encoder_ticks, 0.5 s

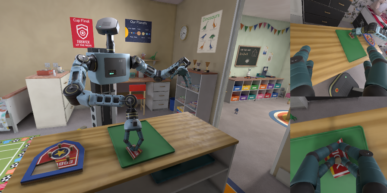R joints 50 34 -60 82 29 -81 165, 609 -257 819, 42 -28 -87, -55 -83 0, 0, tips 19 -6 130, 19 7 130, -19 11 131, -19 -14 131. L joints 32 52 -3 97 -79 83 -103, 532 267 1072, 37 -76 -53, -65 -62 44, 112, tips 19 66 131, 19 -66 131, -19 -66 131, -19 66 131. Torso joints 682. Base. Camera 1009 -627 1241, -65 70 -30, 73 68 3
2615,2437,1370,2982,2373,1122,3921,0,19,-6,130,19,7,130,-19,11,131,-19,-14,131,2407,2640,2008,3147,1153,2995,873,112,19,66,131,19,-66,131,-19,-66,131,-19,66,131,682,0,0,2048

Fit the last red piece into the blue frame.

2586,2585,1452,3146,2464,1118,3779,0,19,-4,129,19,4,128,-19,5,129,-19,-7,128,2407,2641,2009,3148,1153,2995,874,112,19,66,131,19,-66,131,-19,-66,131,-19,66,131,681,0,0,2048
